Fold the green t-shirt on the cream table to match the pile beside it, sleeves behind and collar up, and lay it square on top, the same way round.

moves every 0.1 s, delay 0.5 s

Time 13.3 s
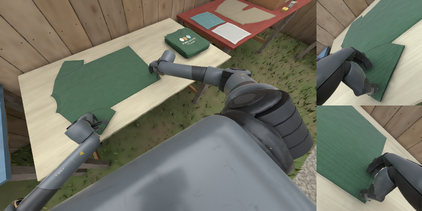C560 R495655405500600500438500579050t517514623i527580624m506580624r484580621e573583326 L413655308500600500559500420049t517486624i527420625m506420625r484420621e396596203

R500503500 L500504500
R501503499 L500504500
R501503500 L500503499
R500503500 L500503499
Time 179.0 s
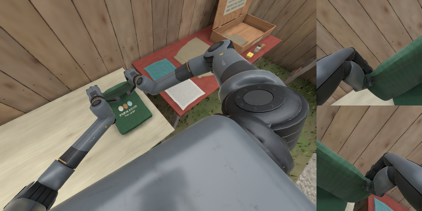C560 R454645380471588539448452570003t517531623i524551625m506551626r487548621e557568339 L414645350471588539553548430002t513469623i524451624m506449627r487451622e409606229

R512518484e504509495 L511519484501500501500
R512520484501500501500e504510495 L511519484
R511519484e502511495 L511519484
R511519485 L511518485
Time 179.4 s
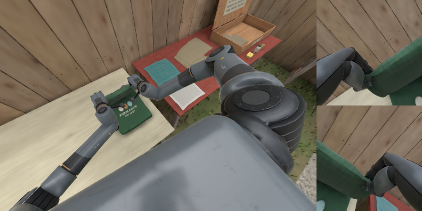C560 R458652375471588539448452570003t517531623i524551625m506551626r487548621e560572337 L418652344471588539553548430002t513469623i524451624m506449627r487451622e412608225

R511518485 L512518485
R511517486 L511518486501500501500
R511516487501500500500 L510517486
R510515487 L509515488
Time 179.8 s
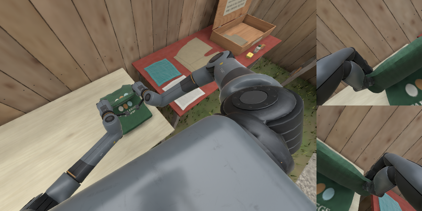C560 R463660368470587539448451570003t517531623i524551625m506551626r487548621e561576335 L423660337471587540552550431002t513469623i524451624m506449627r487451622e414610221

R509515488501500501500 L508515489501500500500
R507513490 L508513490
R507512491 L507512490e502501499
R506510492 L506510491500500501500
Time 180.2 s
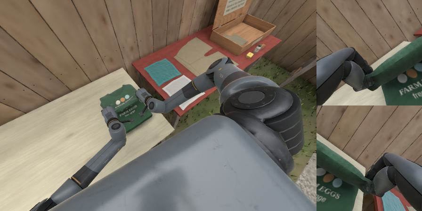C560 R469669361470587540448450570003t517531623i524551625m506551626r487548621e563581332 L428669330470586541552551431002t513469623i524451624m506449627r487451622e417612218

R506510492501500501500 L504509493501500501500
R505508494e498504498 L504508494
R504506495 L504507494
R503505496 L504506495
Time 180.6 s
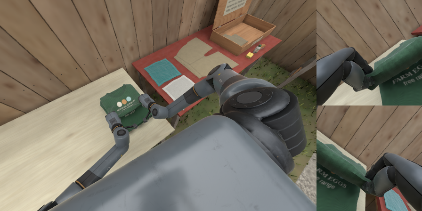C560 R472675356469586541449449569003t517531623i524551625m506551626r487548621e563585329 L432675326470586541552551432002t513469623i524451624m506449627r487451622e419613216

R503505496 L503505496
R503504497 L503504497500500501500
R503504497501500500500 L502503498
L501502498
